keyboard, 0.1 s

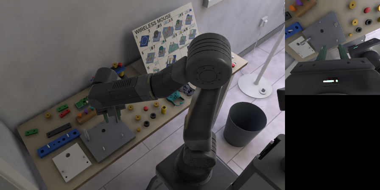R -141 789 524, 0 100 0, 96 0 28, 39. Base. Camera 945, -2 77 63, 100 2 0

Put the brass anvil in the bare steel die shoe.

> d21 f16 w6 e5 x8
